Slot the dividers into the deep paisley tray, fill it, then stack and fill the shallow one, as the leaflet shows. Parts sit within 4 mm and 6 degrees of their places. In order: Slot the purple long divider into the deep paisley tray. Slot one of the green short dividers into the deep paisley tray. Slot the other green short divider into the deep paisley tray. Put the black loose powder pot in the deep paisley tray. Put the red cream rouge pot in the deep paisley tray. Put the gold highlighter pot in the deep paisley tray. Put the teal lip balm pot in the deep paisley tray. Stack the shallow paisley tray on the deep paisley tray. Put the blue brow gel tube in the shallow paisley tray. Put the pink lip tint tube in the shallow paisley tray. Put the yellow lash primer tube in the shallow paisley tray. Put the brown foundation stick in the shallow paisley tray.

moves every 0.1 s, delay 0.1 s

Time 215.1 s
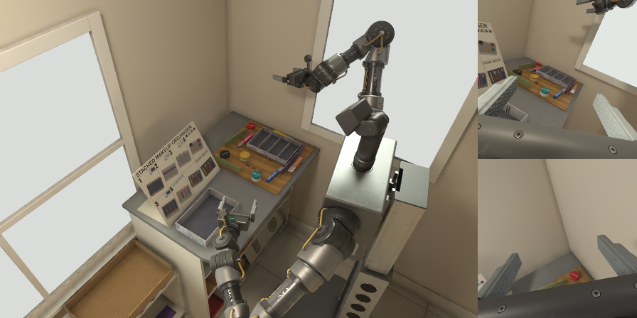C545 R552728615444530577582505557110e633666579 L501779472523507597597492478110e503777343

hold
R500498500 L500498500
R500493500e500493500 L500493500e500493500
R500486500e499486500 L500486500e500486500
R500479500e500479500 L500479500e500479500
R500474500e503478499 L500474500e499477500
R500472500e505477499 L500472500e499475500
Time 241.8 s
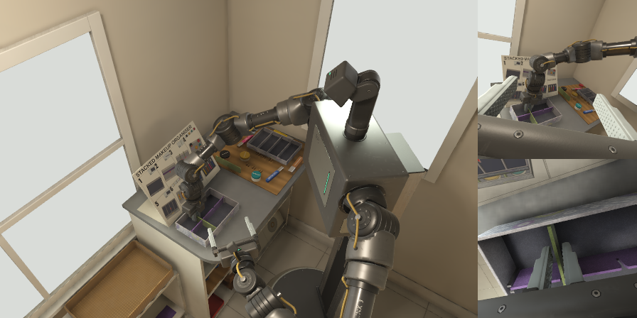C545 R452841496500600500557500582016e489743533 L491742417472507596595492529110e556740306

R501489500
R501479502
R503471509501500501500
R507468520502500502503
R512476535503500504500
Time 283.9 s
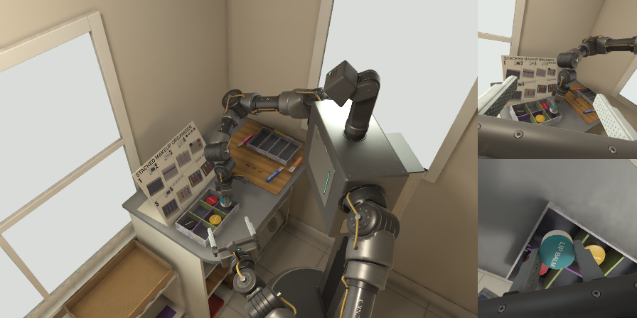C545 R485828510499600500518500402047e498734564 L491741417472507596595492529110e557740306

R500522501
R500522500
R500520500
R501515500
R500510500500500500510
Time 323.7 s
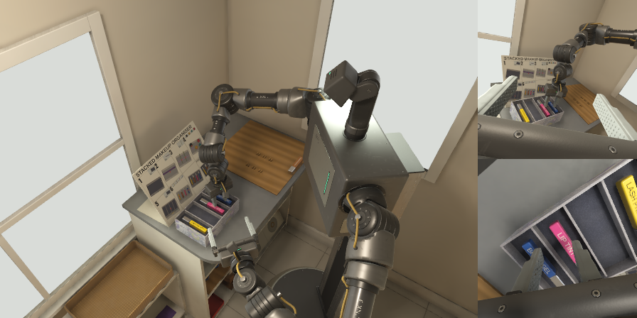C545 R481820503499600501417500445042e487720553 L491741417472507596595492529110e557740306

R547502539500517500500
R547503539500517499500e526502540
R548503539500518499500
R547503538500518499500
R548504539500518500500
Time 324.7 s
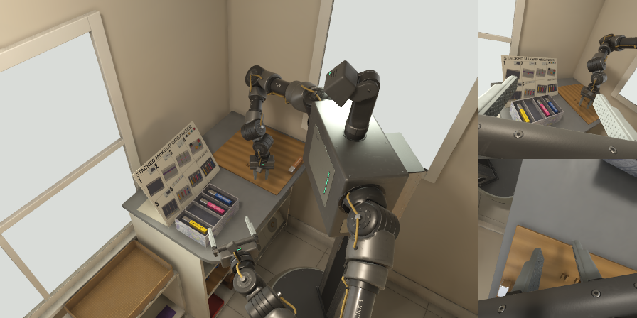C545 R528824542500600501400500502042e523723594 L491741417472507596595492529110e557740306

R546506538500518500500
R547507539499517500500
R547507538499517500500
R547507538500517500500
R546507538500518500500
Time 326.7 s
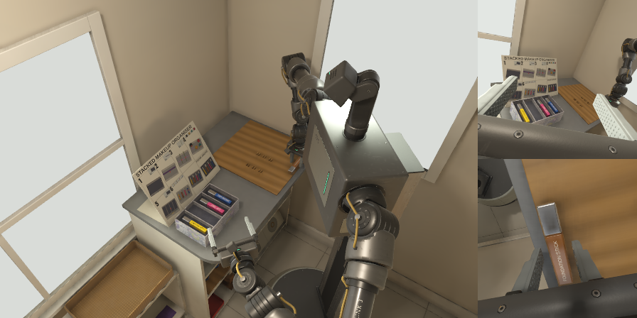C545 R574841580500600500418500557042e562715610 L491742417472507596595492529110e557740306

R501506500
hold
R500500500
R500500500500500500470
hold
hold
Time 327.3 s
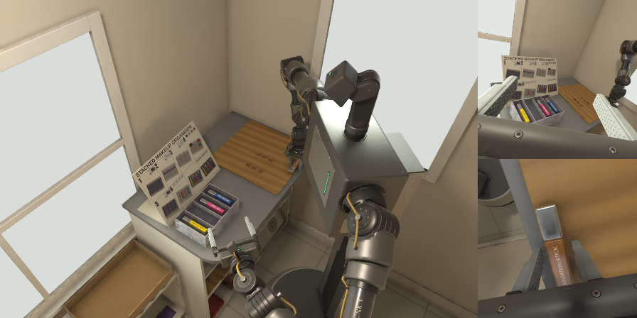C545 R574844580500600500418500557042e561718609 L491741417472507596595492529110e556740306

hold
hold
hold
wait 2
R499489500
R499478500
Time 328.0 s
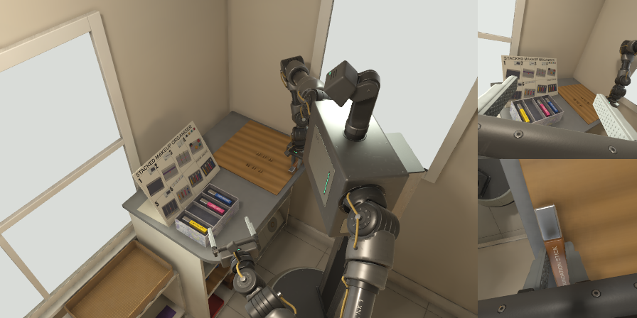C545 R574844580500600500418500557023e561718609 L491741417472507596595492529110e556740306

R495464498500502500500
R489457495500504500500
R477459491500507500500
R465467486500510500500
R454480482499513500500
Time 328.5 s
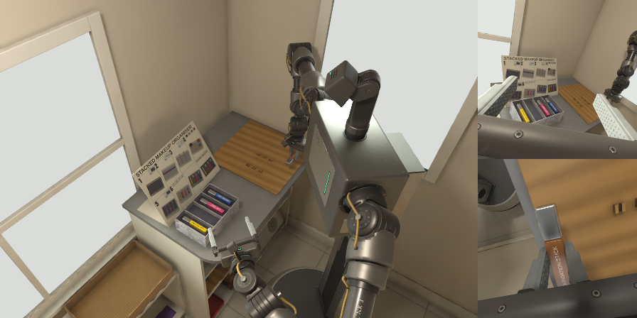C545 R568826577500600500422500563023e566702611 L491741417472507596595492529110e556740306

R448489480500515499500
R446497479500516499500
R445499477500516500500
R446500475500516500500
R447499473501517500500
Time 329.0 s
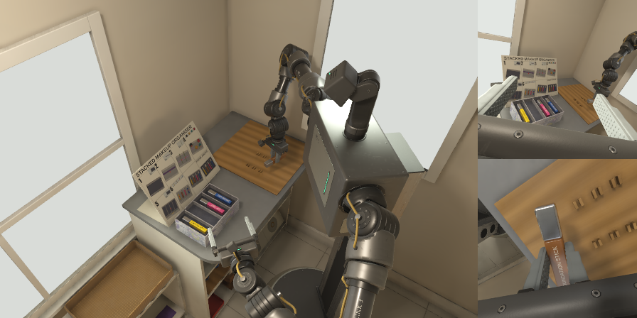C545 R542821567500600499441501581023e561706611 L491741417472507596595492529110e556740306

R448499472501518499500
R448500470501518500500e453529482
R450500469500518500500
R450500467500518500500
R453500466500518499500
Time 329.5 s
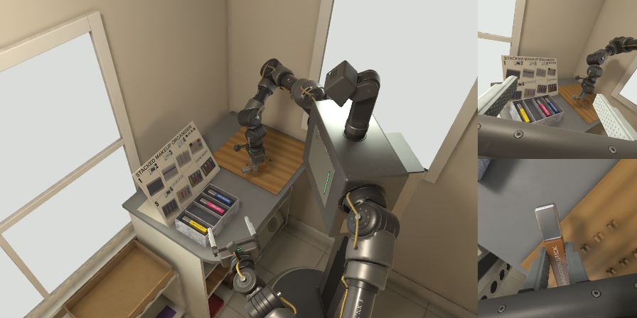C545 R516821553500600499468501595023e540721603 L491741417472507596595492529110e556740306

R454500463501519500500
R455500462501519500500
R456501460500519500500e454511463
R457501459500519500500e454504461
R458501458500519501500e454498457
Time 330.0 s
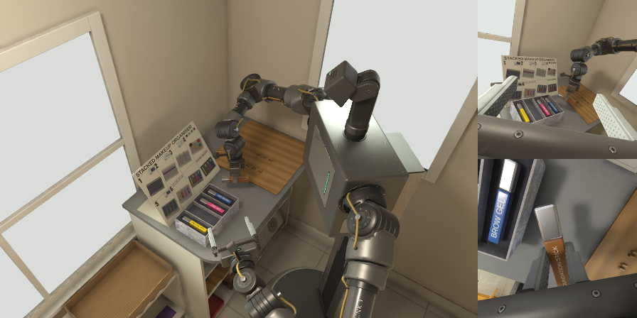C545 R493822534501600499500501600023e517730588 L491742417472507596595492529110e556740306

R460500457500519500500e458497456
R462500456500519500500e460495453
R463500454500520500500e465498452
R464501453501519501500
R466501452500519500500e473501448
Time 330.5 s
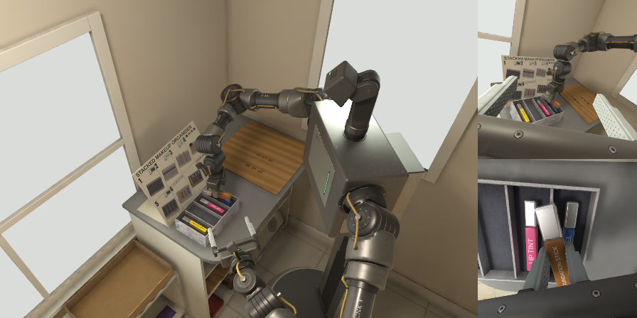C545 R474822512501600500533500594023e496728566 L491741417472507596595492529110e556740306

R468501452500519501500e475497447
R475500461500516501500e482497457
R483500472500511501500
R492500486
R497500496500502500500
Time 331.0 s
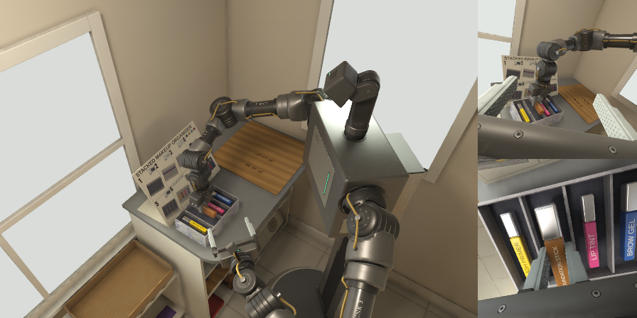C545 R461823493500600500557500582023e486729543 L491742417472507596595492529110e556740306

hold
hold
hold
R501508499500499500500
R501516499
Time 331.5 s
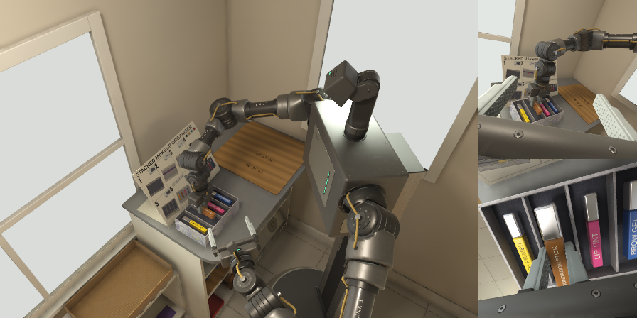C545 R460823493500600500557500582023e486729542 L491741417472507596595492529110e556740306

R502521500
R500519500
R500515501
R500509500500500501510
R500504500500500500506
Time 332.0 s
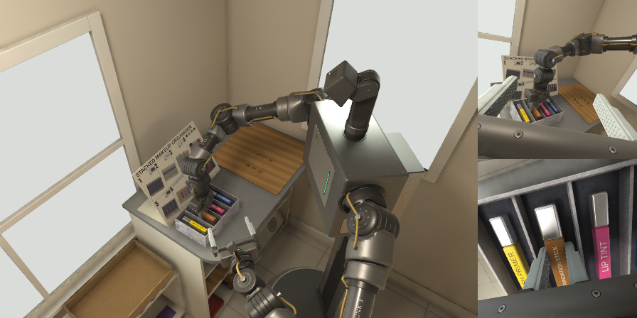C545 R461832493500600500557500582023e487734539 L491741417472507596595492529110e556740306

hold
hold
hold
hold
hold
hold
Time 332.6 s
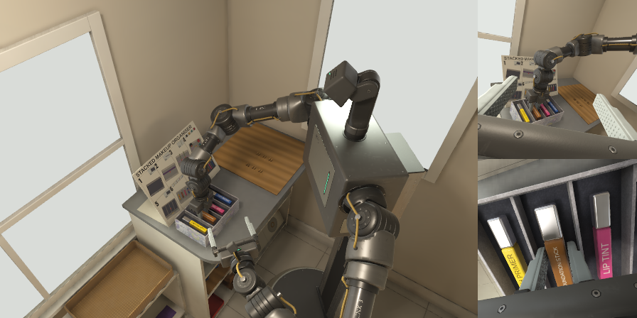C545 R461832493500600500557500582029e487734539 L491741417472507596595492529110e556740306

R500490500
R501480502500500502500
R504471510498500507500
R510470520497500514500
R516471531495500521500
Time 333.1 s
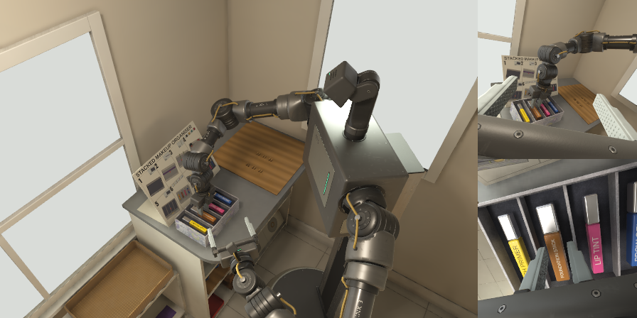C545 R462824495494600499557504582029e487731544 L491742416472507596595492529110e557740306

R520475536494500525540
R522477539494500527540
R521478537494500527540
R517481530495500522540
R513486523497500516540
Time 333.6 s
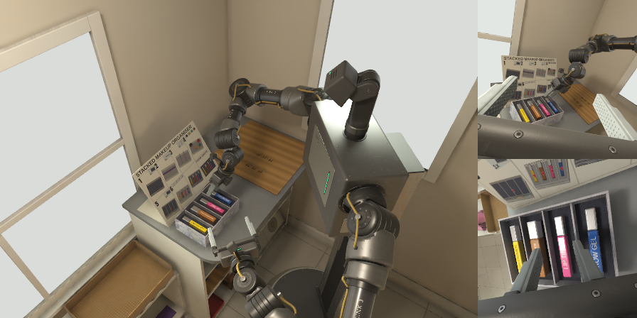C545 R471812512453588490548535581052e505729577 L491741417472507596595492529110e557740306

R506492513498500509531
R502497505499500504500
hold
hold
hold
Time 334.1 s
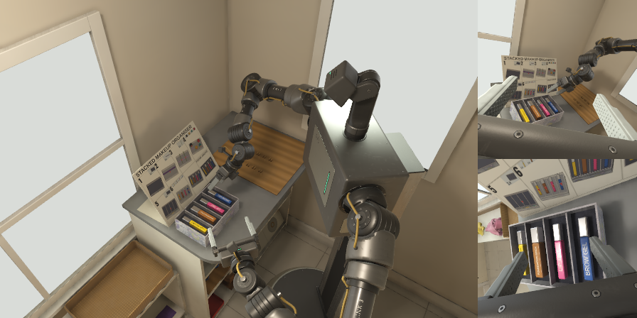C545 R474809516444582488544542580090e518729589 L491741417472507596595492529110e557740306

hold
hold
hold
hold
hold
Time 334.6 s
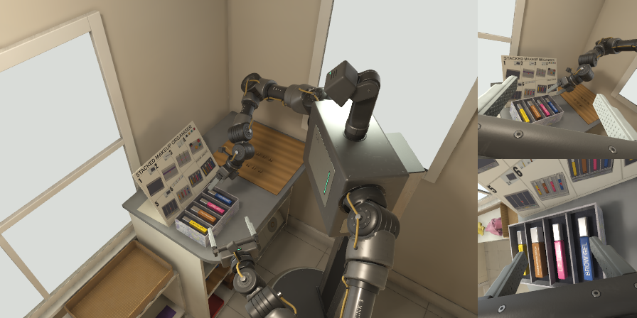C545 R474809516444582488544542580090e518730589 L491741417472507596595492529110e556740306

hold
hold
hold
hold
hold
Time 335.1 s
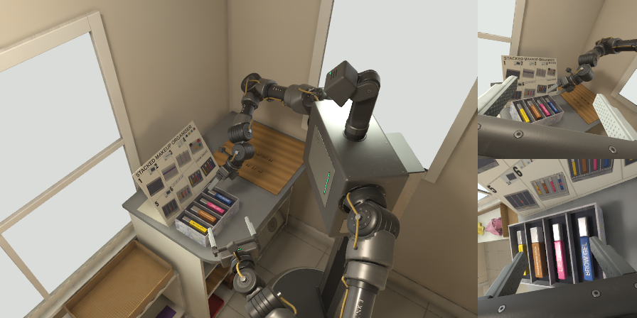C545 R474809516444582488544542580090e518730589 L491741417472507596595492529110e556740306

R500500500
hold
hold
hold
hold
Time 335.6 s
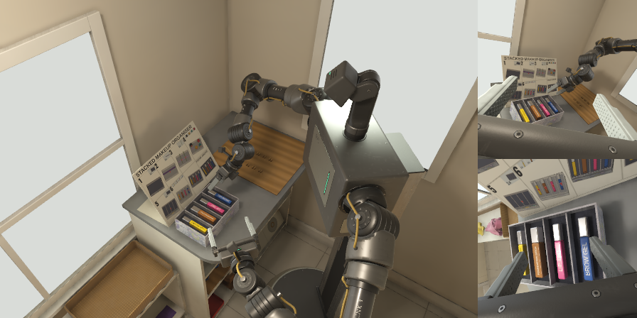C545 R474809516444582488544542580090e518730589 L491741417472507596595492529110e556740306

done
